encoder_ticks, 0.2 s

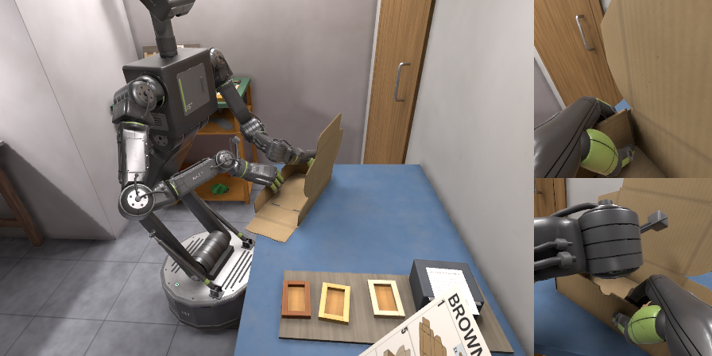R joints 25 44 -62 124 5 -48 78, 399 -39 39, 14 49 -86, 96 14 23, 0, tips 22 48 121, 20 59 125, 5 55 124, -13 50 120, -28 54 109. L joints 28 1 -48 83 -41 -96 110, 551 96 26, 53 9 -84, -37 -87 -33, 15, tips 17 -36 123, 20 -69 125, 3 -62 127, -13 -60 122, -27 -62 109. Torso joints 426. Base. Camera 801 -939 694, -36 76 -54, 92 39 -6
2333,2544,1338,3458,2106,1502,2941,0,22,48,121,20,59,125,5,55,124,-13,50,120,-28,54,109,2366,2058,1505,2990,1583,958,3295,15,17,-36,123,20,-69,125,3,-62,127,-13,-60,122,-27,-62,109,426,0,0,2048

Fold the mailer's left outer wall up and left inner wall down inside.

2333,2539,1332,3444,2114,1496,2939,0,21,78,103,20,36,115,5,46,119,-12,48,120,-28,54,109,2343,2070,1488,2963,1549,1001,3380,19,16,-31,124,20,-64,125,4,-66,126,-13,-64,122,-27,-67,109,425,0,0,2048
